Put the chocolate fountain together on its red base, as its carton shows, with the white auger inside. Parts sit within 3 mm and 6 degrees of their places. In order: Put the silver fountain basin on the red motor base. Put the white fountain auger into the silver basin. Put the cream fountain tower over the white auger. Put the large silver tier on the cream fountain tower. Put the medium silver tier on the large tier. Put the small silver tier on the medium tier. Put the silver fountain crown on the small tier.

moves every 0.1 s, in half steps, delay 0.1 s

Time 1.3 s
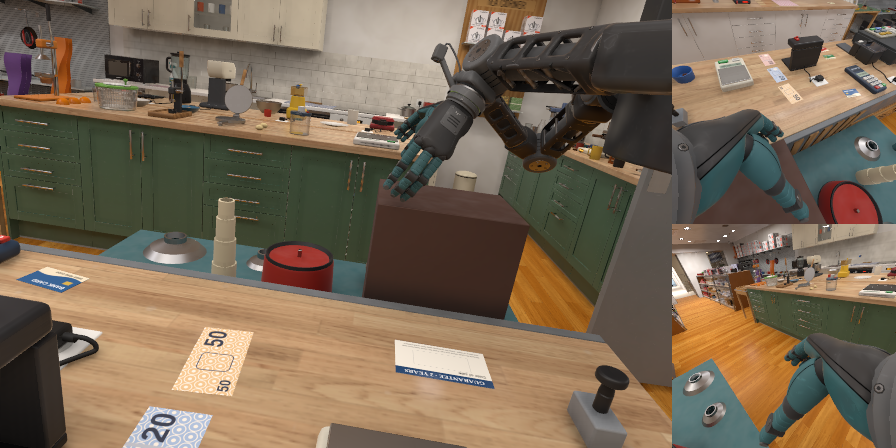C519 R560539570442577474462503592096t515488623i521606624m504606625r487607622e669543598 L533540442459580544528466590096t515512623i521394624m504394625r487393622e594489360

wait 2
Ri501500500r500489501
Ri502500500m501500500r500458494
Rm502500500r502436467
Rm502500500r503447447
Ri501500500r502475456
Rr501495477
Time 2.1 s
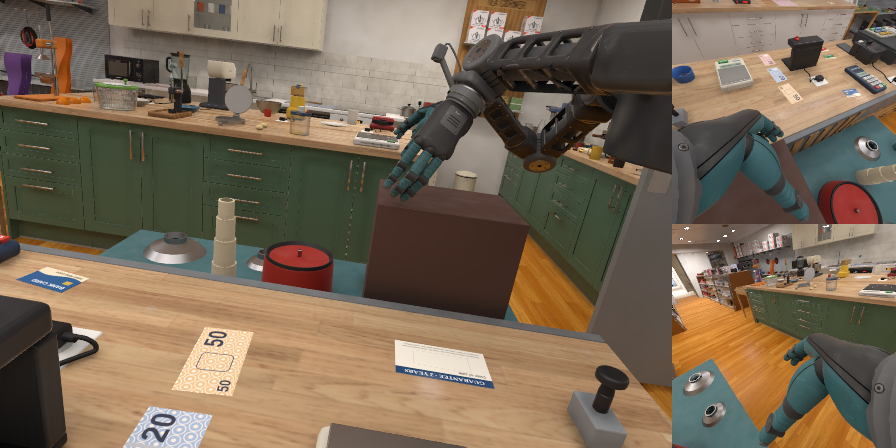C519 R560539570442577474462503593096t515488623i523606624m506606625r490540582e669543598 L533540442459580544528466590096t515512623i521394624m504394625r487393622e594489360

Rr500499493
Rt500501500i500499500m500499500r500500495
R496500493500502500500t500512501i500492501m500488500r500501496 L499494493
R488500484500504500500 L497488484
R476504460500510500500t500507501i500493501m500495500 L493472464
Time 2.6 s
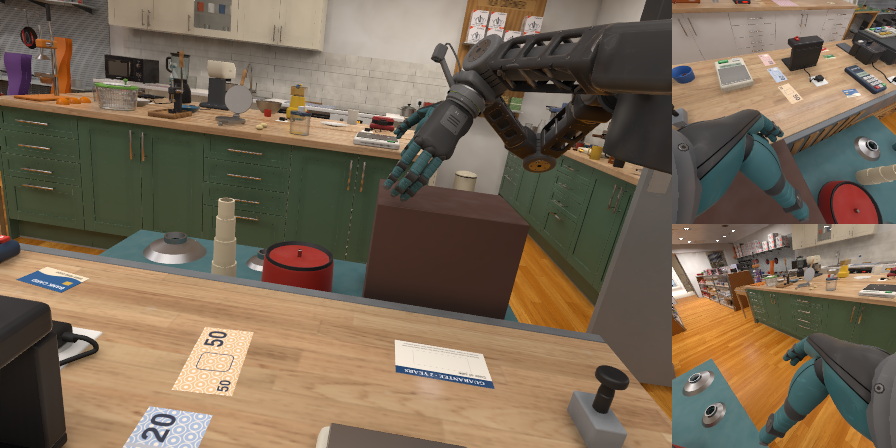C519 R559539570442577474463503593091t515494624i524600625m506600625r490540567e667544597 L533539441459580544528466590096t515512623i521394624m504394625r487393622e595489359

R462508438500514503500i500499500m501500500 L487456442
R457516416500514503500t500509501i500494501m500495500r500500499 L485442424
R456528406501512502500t500501500i500499500m501500500r501500500 L482436415
R463540402501508502500t500511501i500495501m500495500r500500499e431532435 L483432412
R472554406501506502500t500496499i500500499m500501500r500500501e454528440 L483432412
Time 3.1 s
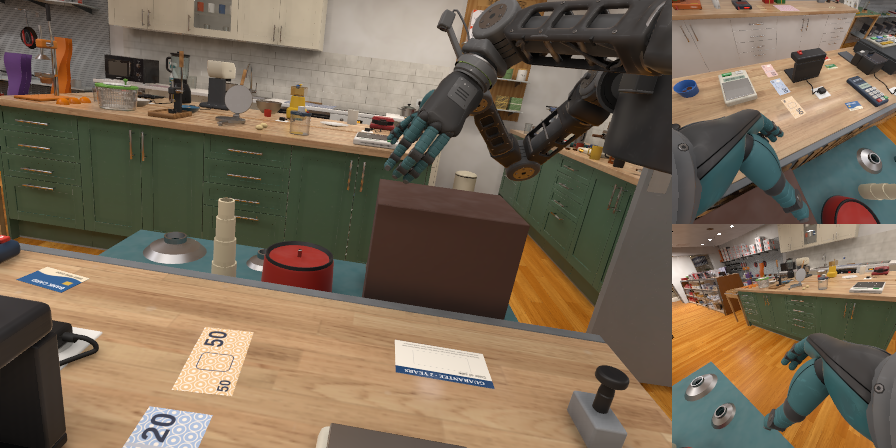C519 R549544551438577481474502596077t515502625i524594626m507595625r490540566e646552583 L529526423459580544528466590096t515512623i521394624m504394625r487393622e607485348

R485568415500500503500e481526450 L484434416
R497578423500494503500t500494499e507526462 L486440422
R511588436501490502500i500501500e527524479 L490452440
R521594448501486502500e543518495 L492468460
R531598460498480501500e556510513 L495484478
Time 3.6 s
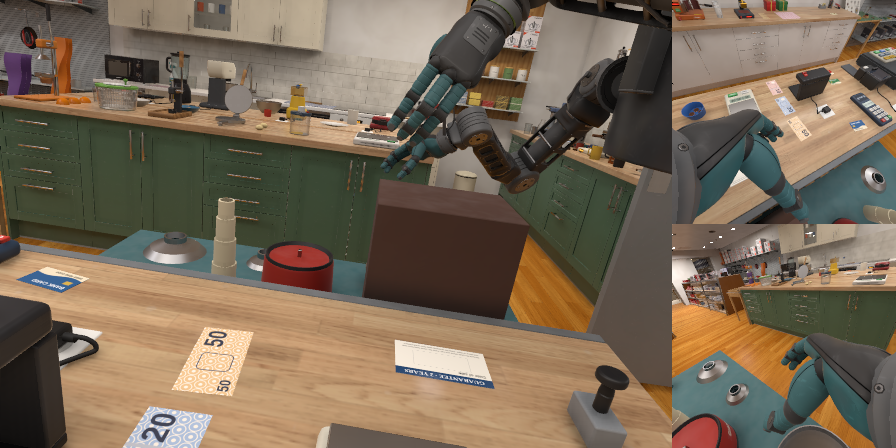C519 R548563530438576480470501596080t515499624i524594625m506594625r490540567e648558575 L525511404459580544528465589096t515512623i521394624m504394625r487393622e615483342

R538598470498474501500e563500528
R544598481500470503500e565488542 L500500500
R548596488500466503500e564476550
R547588496501464502500e556468552
R544576502501466502500e545466549
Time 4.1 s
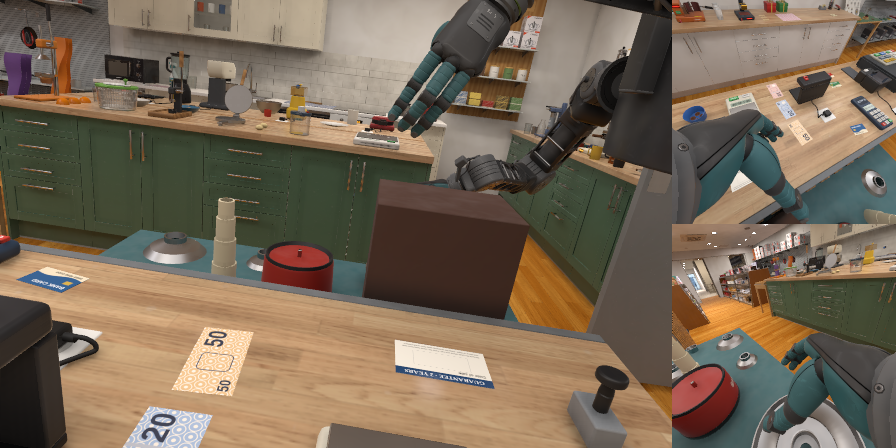C519 R559589523444575464447500585080t515499624i524594625m506595625r490540567e664555585 L525509402459580544528465590096t515512623i521394624m504394625r487393622e616483342

R534556503498474501500
R522534505497482500500
R510516502500490500500
hold
hold
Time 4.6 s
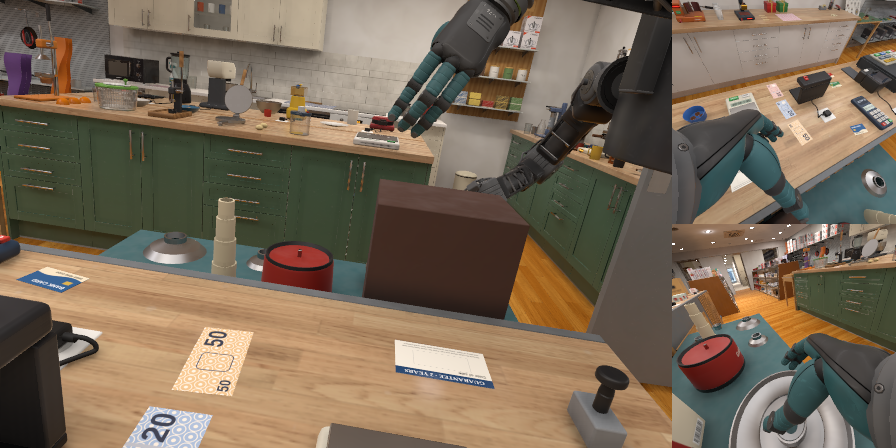C519 R566600524450574455432500574080t515499624i524594625m506595625r490540567e669550591 L525509402459580544528465590096t515512623i521394624m504394625r487393622e616483342

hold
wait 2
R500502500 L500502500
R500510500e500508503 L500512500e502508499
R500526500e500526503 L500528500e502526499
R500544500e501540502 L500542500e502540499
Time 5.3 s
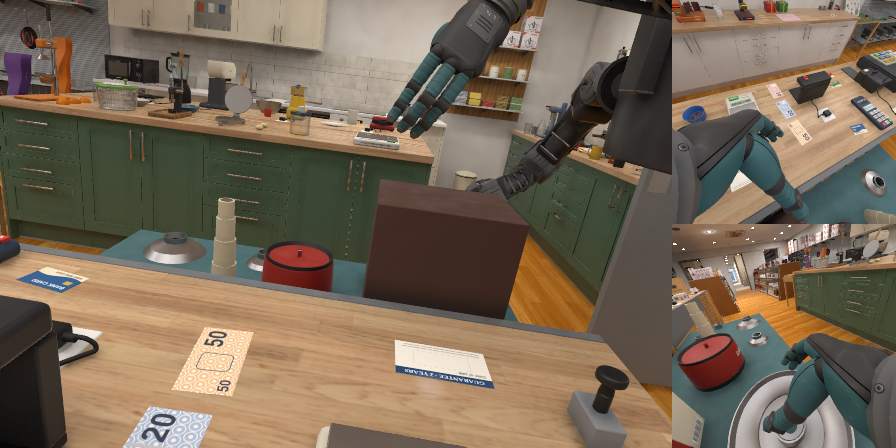C519 R565601524450574455433500574080t515499624i524594625m506595625r490540567e669553591 L524511402459580544528466590096t515512623i521394624m504394625r487393622e616485342

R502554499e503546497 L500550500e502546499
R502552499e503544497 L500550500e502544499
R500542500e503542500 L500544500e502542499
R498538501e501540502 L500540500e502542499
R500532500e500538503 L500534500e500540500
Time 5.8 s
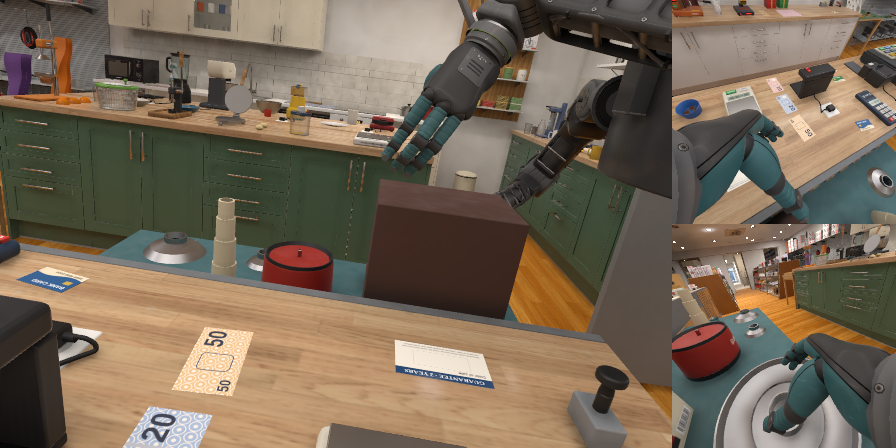C519 R566614524450574455433500574080t515499624i524594625m506595625r490540567e669564590 L524524402459580544528466590096t515512623i521394624m504394625r487393622e616497342

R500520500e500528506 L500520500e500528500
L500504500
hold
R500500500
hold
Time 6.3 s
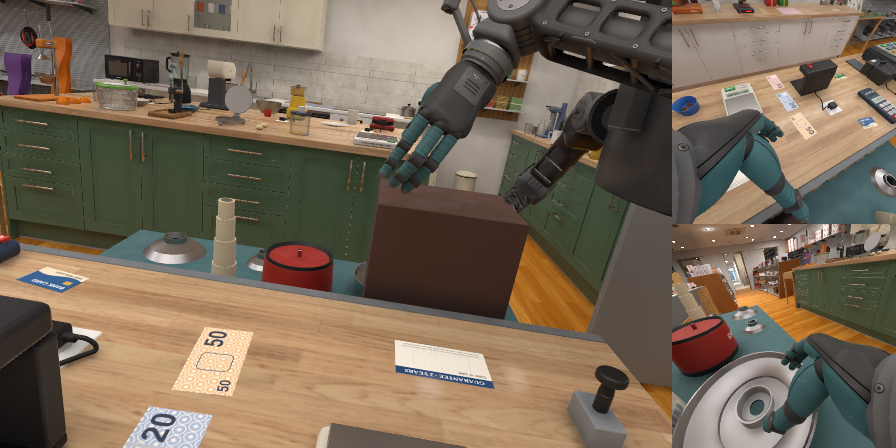C519 R565617524450574455433500574080t515499624i524594625m506595625r490540567e669568591 L524527402459580544528466590096t515512623i521394624m504394625r487393622e616500342

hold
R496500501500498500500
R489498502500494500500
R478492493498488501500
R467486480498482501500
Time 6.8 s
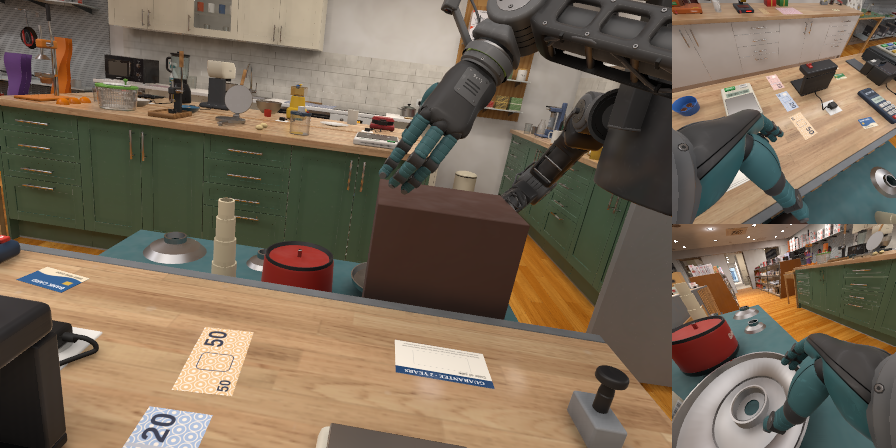C519 R564617524452574453430500572080t515499624i524594625m506595625r490540567e667567592 L525527402459580544528466590096t515512623i521394624m504394625r487393622e616500342

R466488463498480501500
R471494451497482500500
R480504459499488498500
R490512479500494500500
R499514496
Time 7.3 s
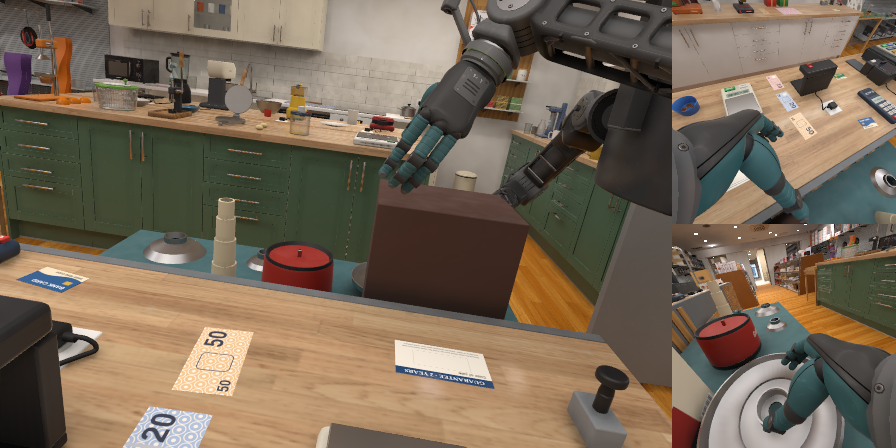C519 R557616514459573446421501561080t515499624i524594625m506595625r490540567e661569588 L524527402459580544528466590096t515512623i521394624m504394625r487393622e616500342

hold
R500502500
hold
hold
R500500500
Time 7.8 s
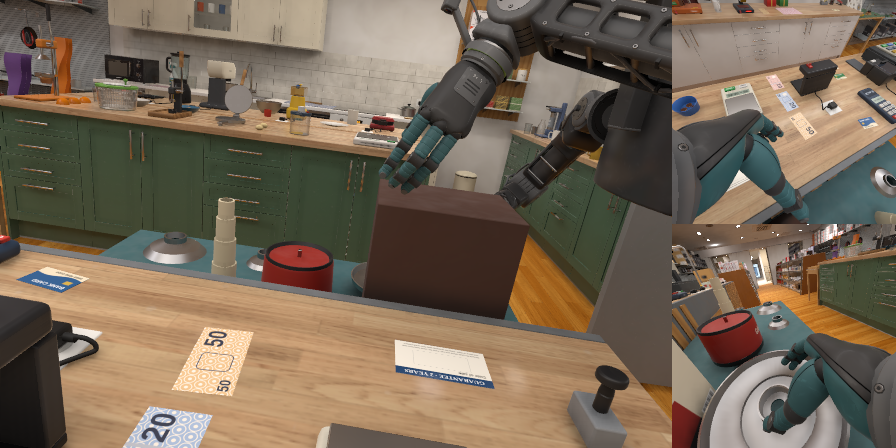C519 R557617514459573446421500561080t515499624i524594625m506595625r490540567e661570588 L524527402459580544528466590096t515512623i521394624m504394625r487393622e616500342

hold
R496502495
R490506488
R490518485e485510486
R491532487
R493540492
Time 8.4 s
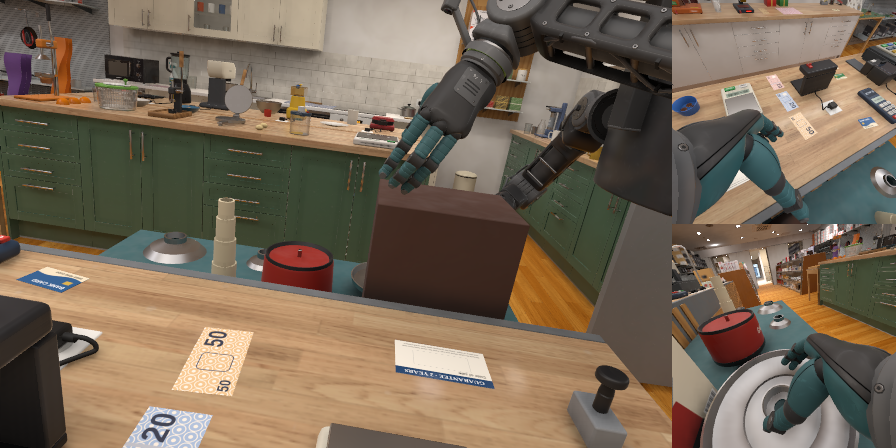C519 R555620512459573446421500561080t515499624i524594625m506595625r490540567e659572585 L524527402459580544528466590096t515512623i521394624m504394625r487393622e616500342

R496544495
R499538498
R499530498
R500518500
hold
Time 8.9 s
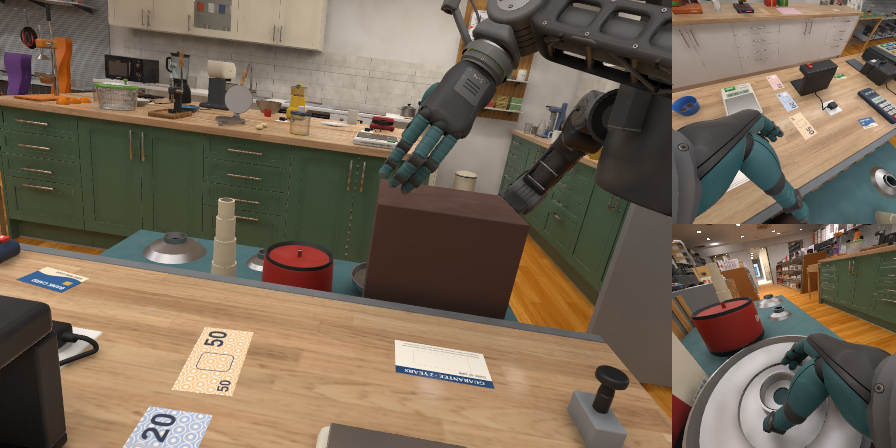C519 R555630511459573446421500561080t515499624i524594625m506595625r490540567e659575581 L524527402459580544528466590096t515512623i521394624m504394625r487393622e616500342

hold
Rt500503500i500498500m499498500
Rt500506500i500495500m499495500
hold
Rt500506500i500495500m500495500
Rt500501500i500495500m500495500
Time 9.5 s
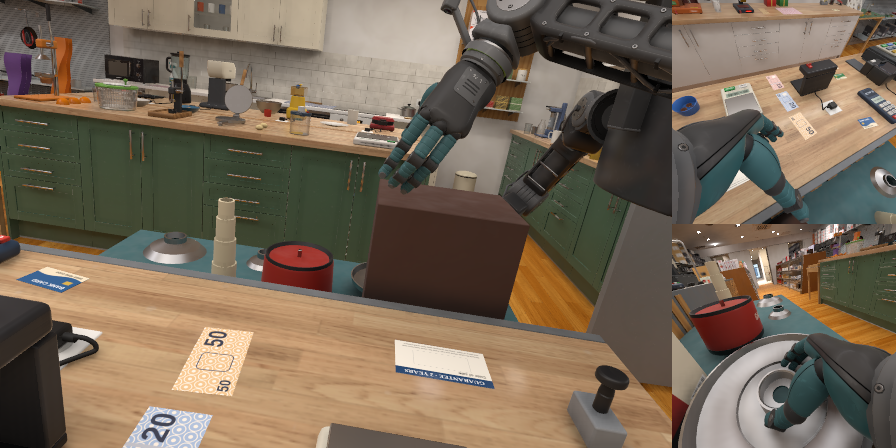C519 R555630511459573446421500561071t515504624i523589625m507591625r490540567e660575581 L524527402459580544528466590096t515512623i521394624m504394625r487393622e616500342

Ri500495500m500495500
Ri500495500m499495500
Ri500495500m499495500
Ri500495500m499495500
Ri500501500m499495500
R502502499i500501500m500495500
Rm500495500
Rm500495500
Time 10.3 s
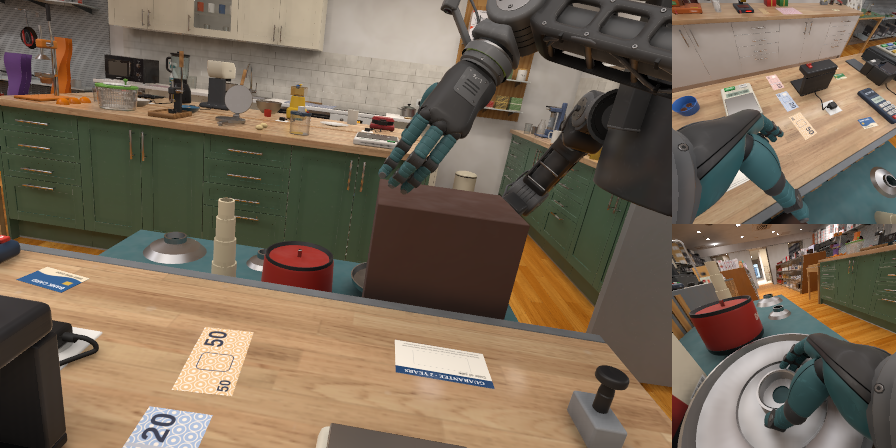C519 R555630511458573446421500561065t515504624i524584625m507582625r490540567e660575581 L524527402459580544528466590096t515512623i521394624m504394625r487393622e616500342

Rt500513500i500495500m499495499r500500499
Rt501531497i499486499m499487497r500500497
Rt503546491i498478497m499480495
Rt504546489i498478496m499478494r500500497
R500494500t504546489i498476496m499476494r500500497
R500482500r500500497
R494456508r500500497
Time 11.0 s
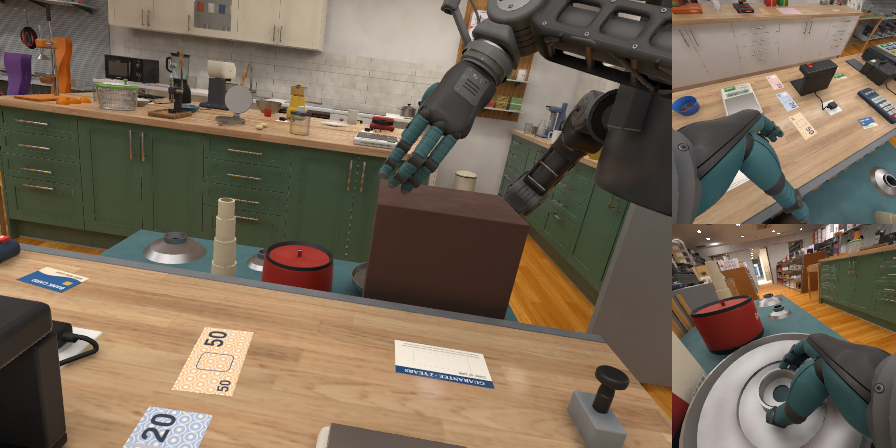C519 R555630511459574446421501561060t515507625i523583625m506582625r490540562e660575582 L524527402459580544528466590096t515512623i521394624m504394625r487393622e616500342

R487432522t505546488r500500497e487470537
R477414538
R469408547r500501497
R458408544
R450414537e464462528
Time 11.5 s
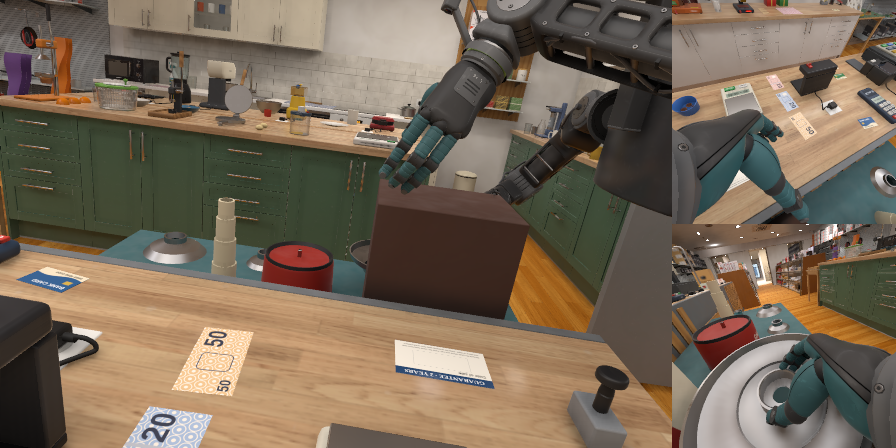C519 R550611519459573446421500561060t514507625i523582626m506582625r490541558e655565591 L525527402459580544528465590096t515512623i521394624m504394625r487393622e616500342

R437418525500502500500r500501499e451470513
R425424514e441480495
R414436495498502501500e432494476
R411448479498502501500r500501499e424502460
R411460463500504500500e419506446
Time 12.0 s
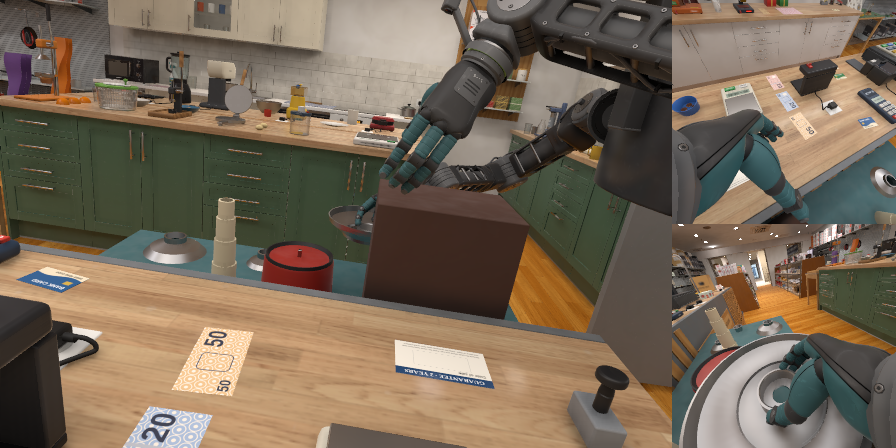C519 R531592522458573446422501562060t514507625i523582626m506582625r490542556e639562589 L525527402459580544528466590096t515512623i521394624m504394625r487393622e616500342

R410470453500504500500e419506433
R411482445501506502500e422504425
R414492440501506502500e425500419
R419502433500506500500e430498412
R422510430498506501500e437494409
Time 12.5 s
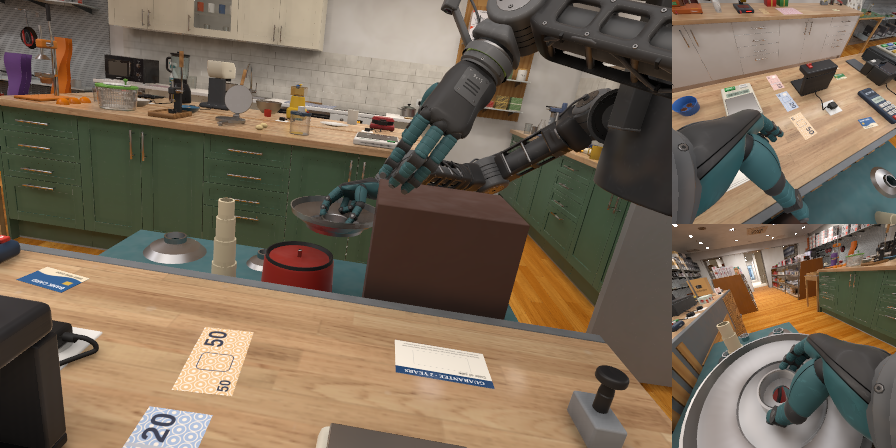C519 R508587508456574448424501565060t514507625i523582626m506582625r490543556e619562569 L525527402459580544528466590096t515512623i521394624m504394625r487393622e616500342

R433518434500506503500e449492412
R445528442501506502500e459492419
R466530461e475496443
R486528483
R497518500
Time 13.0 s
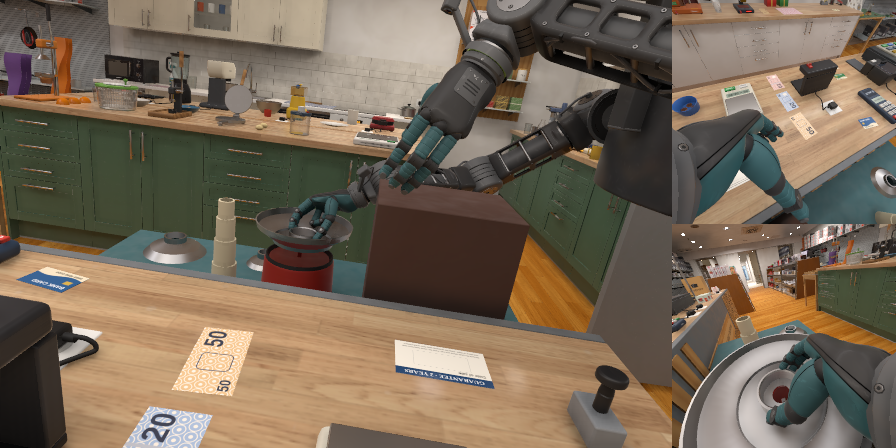C519 R493593494454573450427500568060t514507625i523582626m506582625r490543556e609560551 L525527402459580544528466590096t515512623i521394624m504394625r487393622e616500342

R501510504t506546488
hold
hold
hold
R498504504
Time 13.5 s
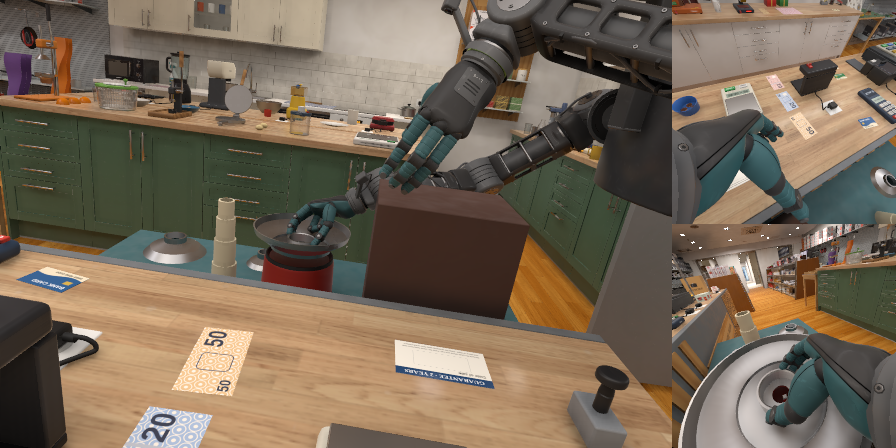C519 R493596494454573450427500568060t515507625i523582626m506581625r490543556e610561551 L525527402459580544528466590096t515512623i521394624m504394625r487393622e616500342

R498508507502500499500
R500512506
R500512503
R498516501
R498516501
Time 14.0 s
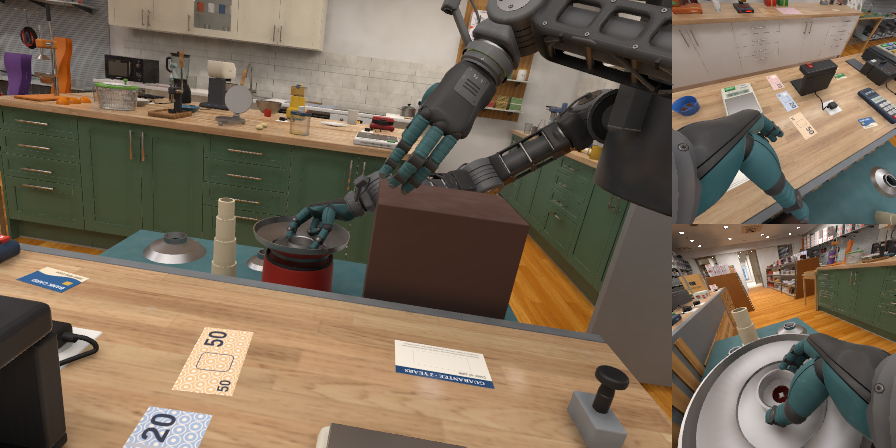C519 R493599495454574451427500568060t515507625i523582626m506581625r490543556e610561551 L525527402459580544528466590096t515512623i521394624m504394625r487393622e616500342

R500514500
R500512500
hold
hold
hold
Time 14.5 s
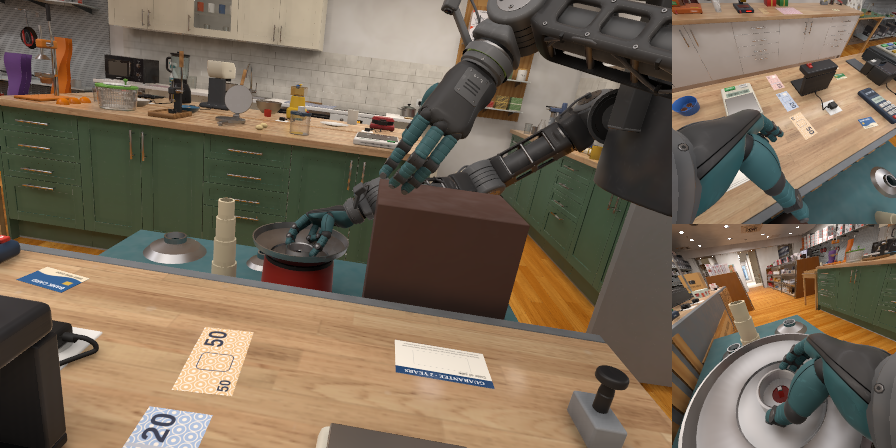C519 R493602495454574451427500568060t515507625i523582626m506581625r490543556e611562550 L525527402459580544528466590096t515512623i521394624m504394625r487393622e616500342

hold
hold
R498500501
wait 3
R498502501t502525498i499488499m500488498
Rt499500500i500499500m500499500
Rt500498500i500502500m500502500
Rt500497499i500505500m500504500
Rt500492499i500511500m500511500r500499502
Rt500494500m500512500r500499505
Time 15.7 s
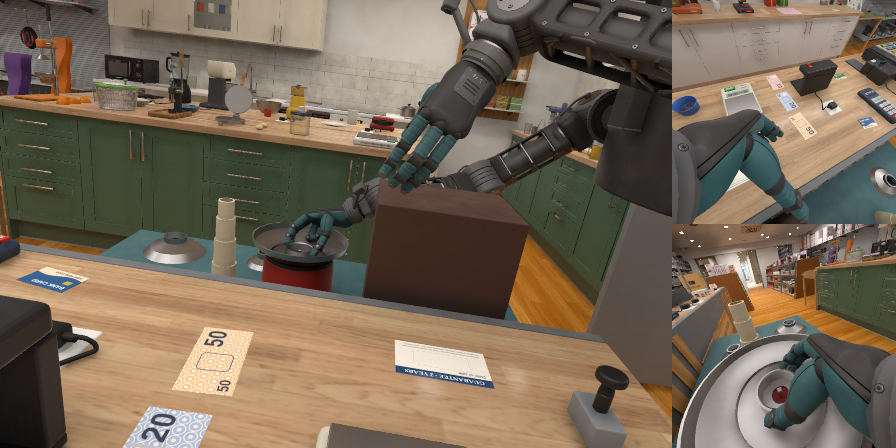C519 R493602495454574451427500568067t515503624i524585626m507584625r490543556e611562550 L524527402459580544528466590096t515512623i521394624m504394625r487393622e616500342

Rt500498500i500504500m499512500r500499505
Rt500503501r500499505
R501494502t500504500m499504500r500499505
R501480502m499502500r500499505
R503464503m500497500
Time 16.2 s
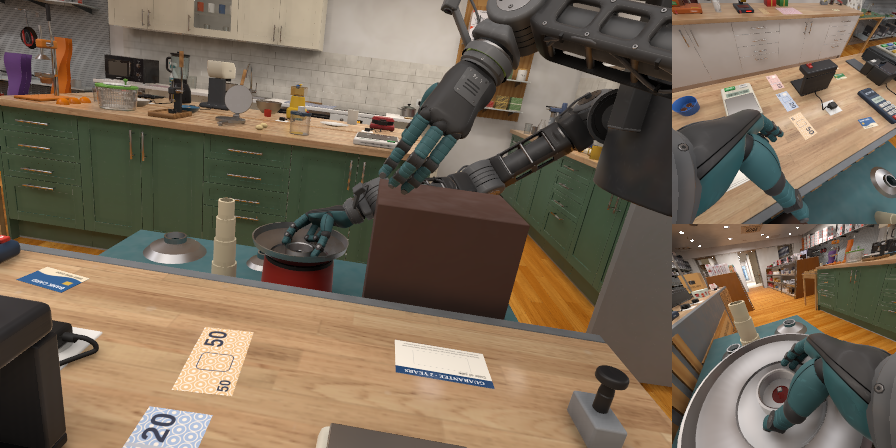C519 R493602496454574451427500569078t515501625i524592626m506597625r490541563e611562550 L525527402459580544528466590096t515512623i521394624m504394625r487393622e616500342

R503448503m500495500e494486518
R508440509500502500500e495486525
R514436522500504500500m500497500e500490534
R531448542
R551470569500504500500
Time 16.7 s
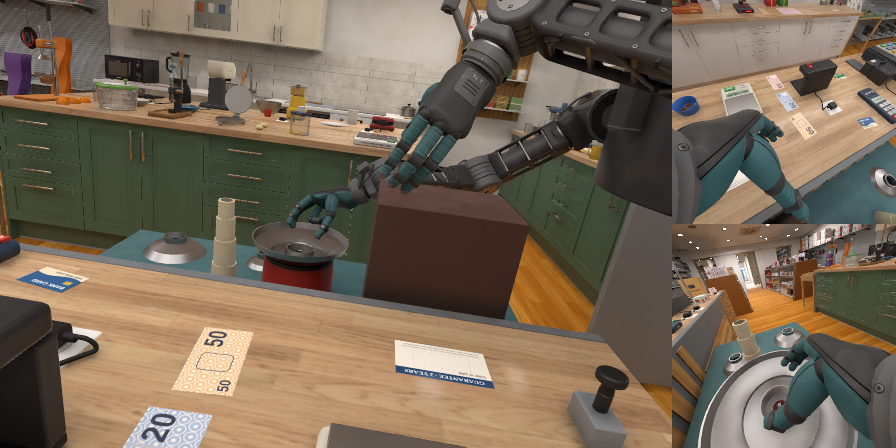C519 R495587499453574452428500570075t515502624i524592626m506592625r490540566e611560559 L524527402459580544528466590096t515512623i521394624m504394625r487393622e616500342

R569496583500504500500
R579514580e570514585
R584524570e576510582
R587532565e582506577
R592536558e587502573
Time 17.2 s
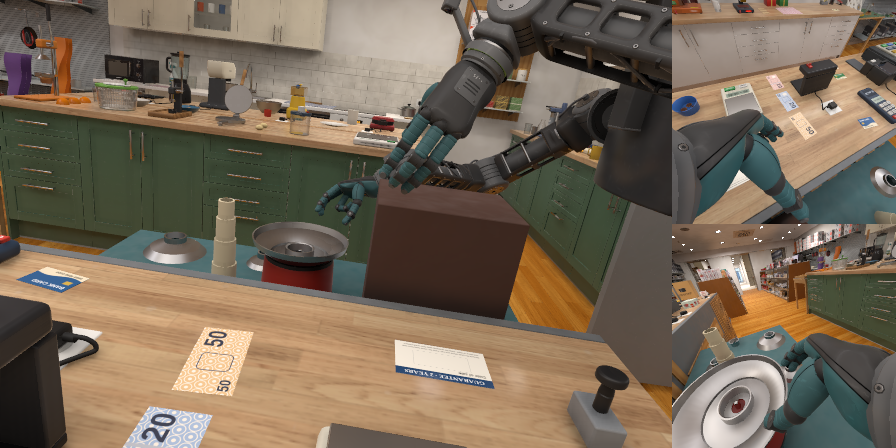C519 R515588519452574453430500571075t515502624i524592626m506592625r490540566e630564580 L524527402459580544528465590096t515512623i521394624m504394625r487393622e616500342

R595536550500496500500e588494569
R599538542500494500500e590486565
R602538533499492498500e589478561
R604538526497490500500e585470556
R605538521498488501500e583464550
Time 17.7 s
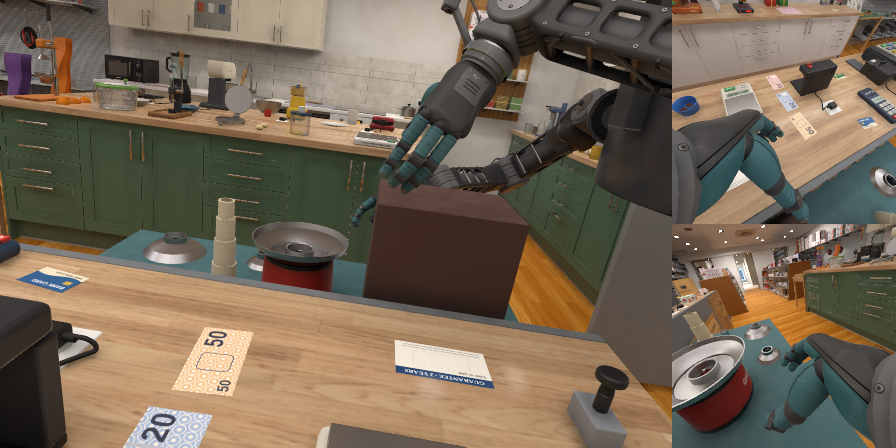C519 R541598530454574450427500568075t515502624i524592626m506592625r490540566e654559597 L525527402459580544528465590096t515512623i521394624m504394625r487393622e616500342

R605536512500486500500e576458546
R607534505500486500500e571452539
R607532498500484500500
R607532493500482500500
R606532485499480498500
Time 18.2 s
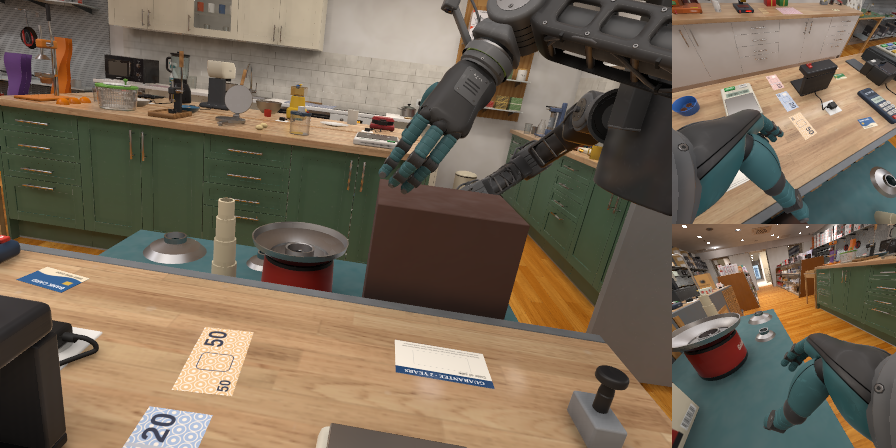C519 R570607532461573445418500558075t515502624i524592626m506592625r490540566e672547607 L525527402459580544528465590096t515512623i521394624m504394625r487393622e616500342

R606530480499478498500
R606528473500476500500e533460517
R603526467500474500500e528468511
R595526460500474500500e522480505
R584524457499476498500e518492500
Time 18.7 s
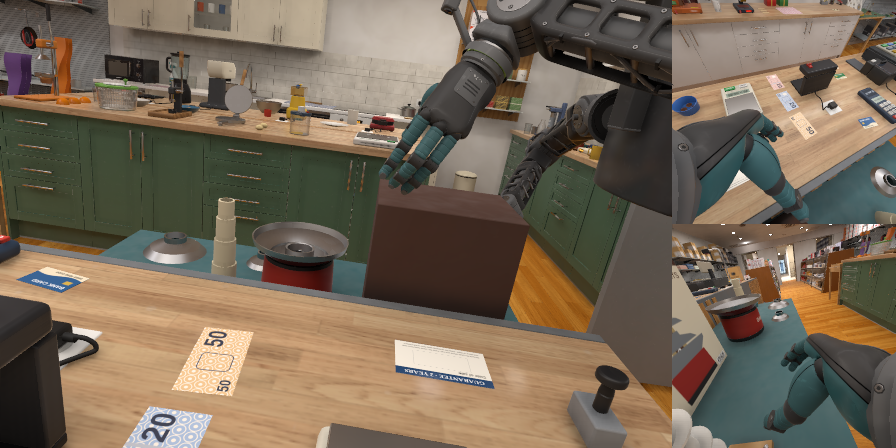C519 R598614525473573438408500539075t515502624i524592626m506592625r490540566e681538610 L525527402459580544528465590096t515512623i521394624m504394625r487393622e616500342

R563522459499480498500
R536518469500486500500
R516512481500492500500
R503508492
hold
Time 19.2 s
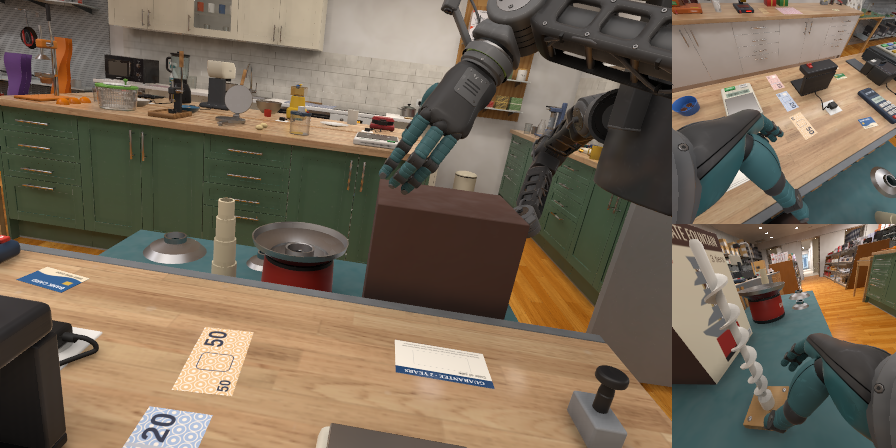C519 R611619516482573434404500527075t515502624i524592626m506592625r490540566e684541609 L525527402459580544528466590096t515512623i521394624m504394625r487393622e616500342

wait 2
Ri500501500m500499500
Rt500497500i498504500m499488498
Rt500492500i495509499m499468484
Rt500488499i493512498m500456461
Rt500489499i494510498m501466455
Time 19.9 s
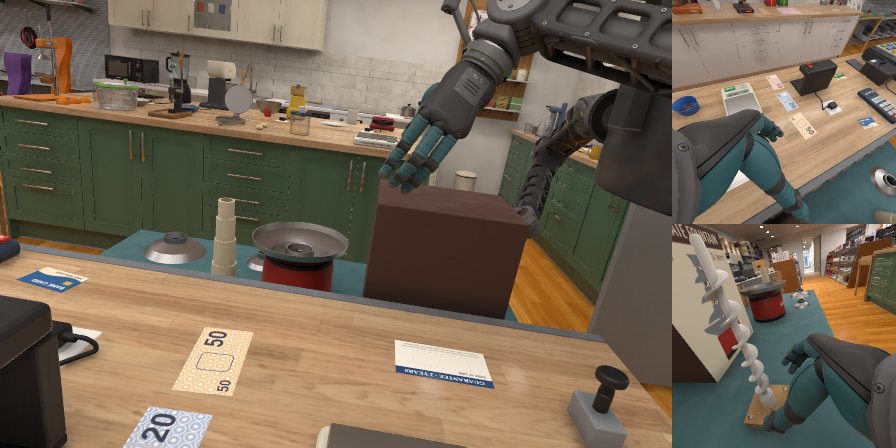C519 R610619516482573434404501527072t515497624i520598625m505569617r490540566e684541609 L524527402459580544528466590096t515512623i521394624m504394625r487393622e616500342

Rm501484467
hold
Ri499500500m500499495
hold
Rm500500498
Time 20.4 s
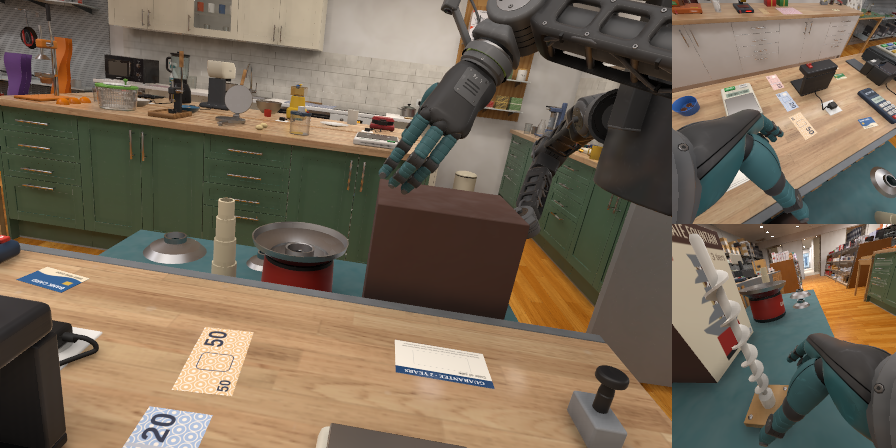C519 R610619516482573434404501527072t515488623i515606624m506544575r490540566e684541609 L524527402459580544528466590096t515512623i521394624m504394625r487393622e616500342

R499504496t500516502i500488502
R498510489
R496518477t500514501i500488501
R495526470t500509500i500489500
R492526470t500509500i500489500
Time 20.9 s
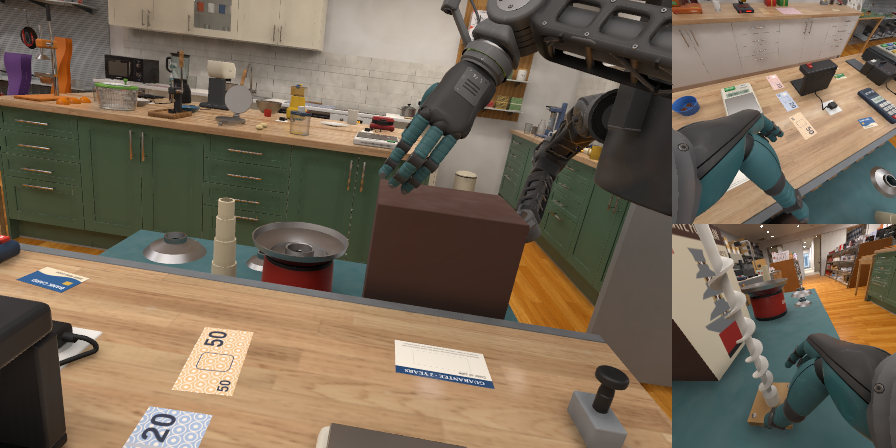C519 R610623512482573434404500527048t515505625i515591626m506544574r490540566e685547605 L524527402459580544528466590096t515512623i521394624m504394625r487393622e616500342

R493522477t500511500i500489500
R495516485t500509500i500489500
Rt500508500i500490500
Rt500506500i500495500
Rt500501500i500496500
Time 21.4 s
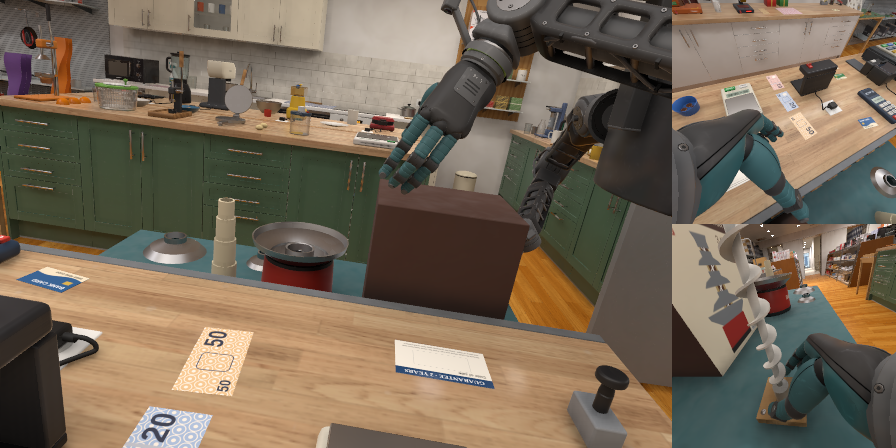C519 R609626509482573434404500527027t515518625i515575626m506544574r490540566e685552602 L525527402459580544528466590096t515512623i521394624m504394625r487393622e616500342

Rt500499499i500499499
Rt500504499i500493499m500500499
Ri500495500m501500500
hold
Rt500504500i500497500m500500501
Rt500503500i500495500
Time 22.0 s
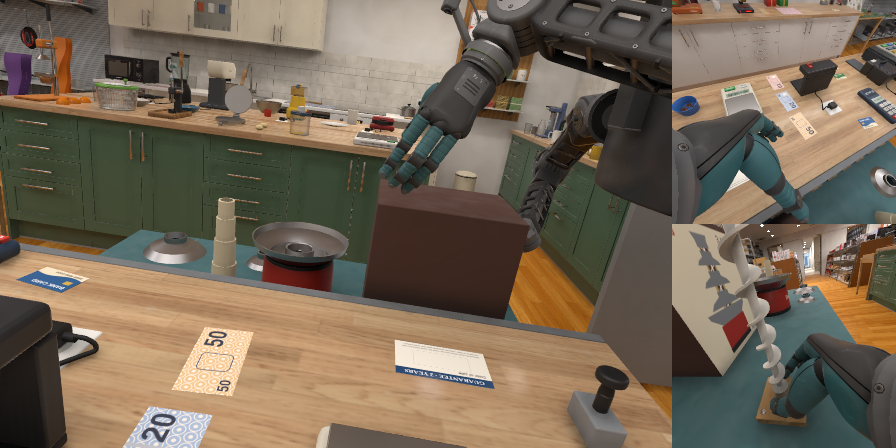C519 R609626509482573434404501527019t515522624i515569625m507544574r490540566e685552602 L524527402459580544528466590096t515512623i521394624m504394625r487393622e616500342

Rt500503500
Rt500504500i500496500
Ri500495500
Rt500504500i500495500
Rt500499500i500495500
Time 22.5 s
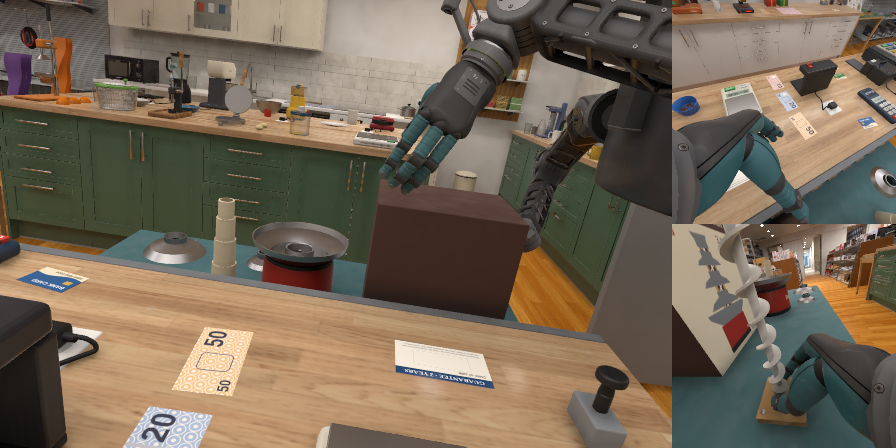C519 R609626509482573434404501527012t515526624i516563626m506544574r490540566e685552602 L525527402459580544528466590096t515512623i521394624m504394625r487393622e616500342

Rt500504499i500496498
Rt500511497i501490496m500500497r500500498
Rt501518495i502486495r500500497
Rt501518495i502486495m500500497
R500494500i503485495m500500497r500500497
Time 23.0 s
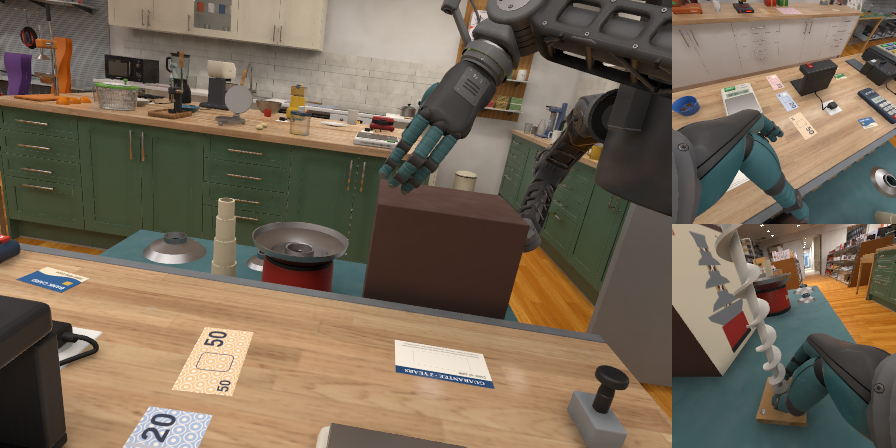C519 R609626509482573434404501527010t515528624i515561625m506544572r490540564e685552602 L525527402459580544528466590096t515512623i521394624m504394625r487393622e616500342

R500482500t502516496m500500497r500500497
R494466500m500500497
R486452496m500500497r500500497
R467444492
R442442484m500500497r500501497e456502507
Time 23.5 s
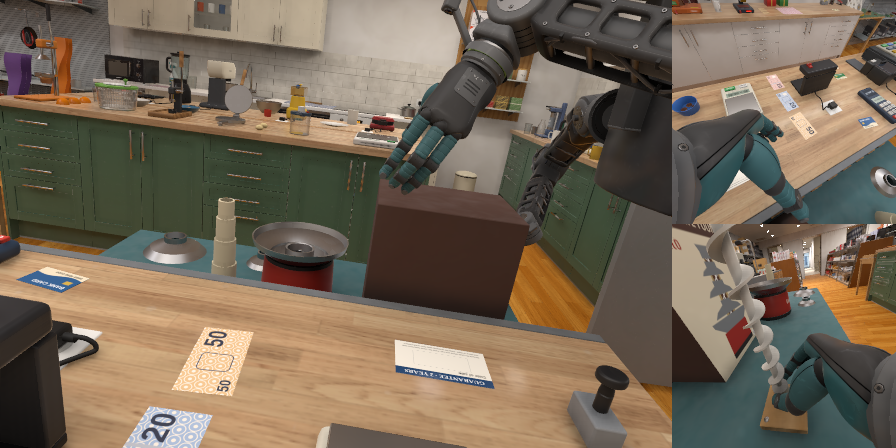C519 R607618508482573434404501527010t515528624i517561625m506544568r490541560e682549605 L525527402459580544528466590096t515512623i521394624m504394625r487393622e616500342

R422442480e442512500
R412442478m500500497r500501498
R410444478
R410448478
R408450476i501485495m500501498r500501499
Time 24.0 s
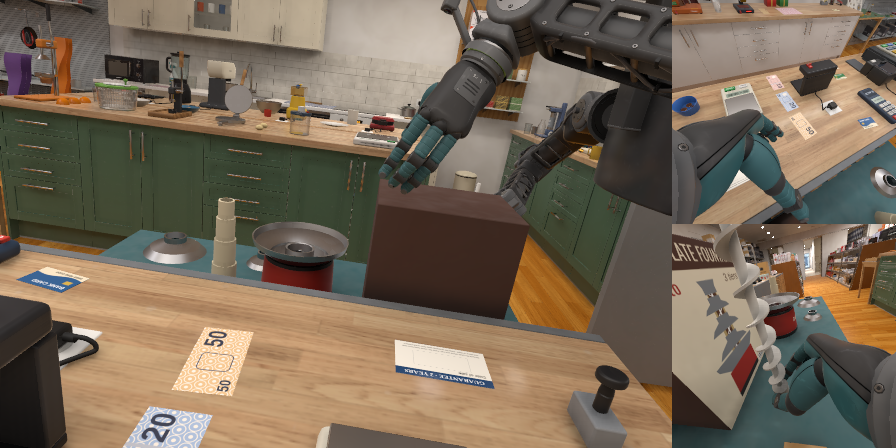C519 R585603503482573434404501527010t515528624i517561625m506544564r490542557e666555602 L525527402459580544528466590096t515512623i521394624m504394625r487393622e616500342

R408450476e422518477
R408450476
R407452477
R411454476
R418458478498498501500
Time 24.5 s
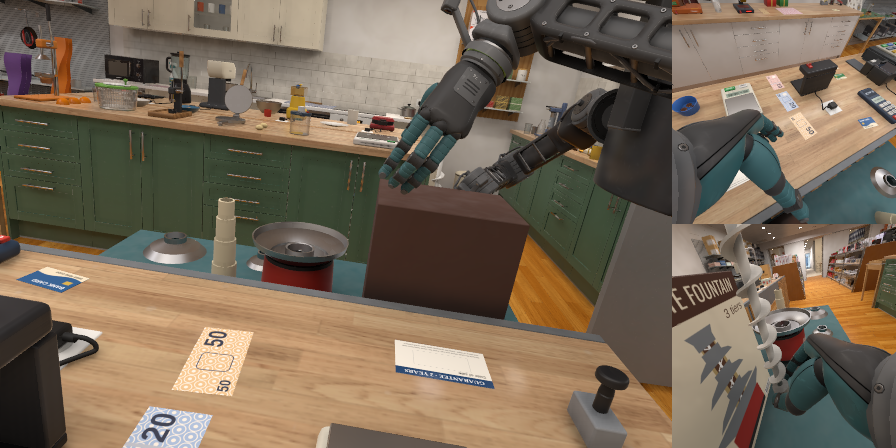C519 R561591496482573434404501527010t515528624i515562625m506545562r490543556e645559594 L524527402459580544528466590096t515512623i521394624m504394625r487393622e616500342

R434466485
R457478492
R478488495
Re490496498
hold
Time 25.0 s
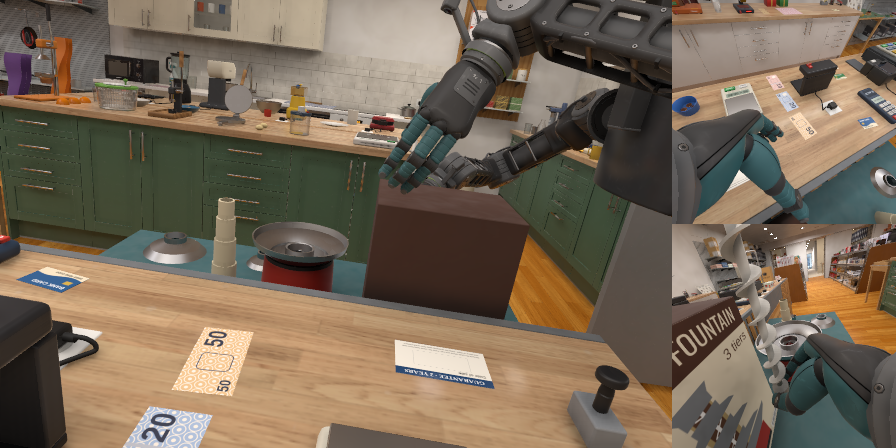C519 R548584493483573434403500526010t515529624i515562625m506545562r490543556e637559590 L524527402459580544528466590096t515512623i521394624m504394625r487393622e616500342

hold
hold
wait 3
R502502499t503516495r500501500
hold
hold
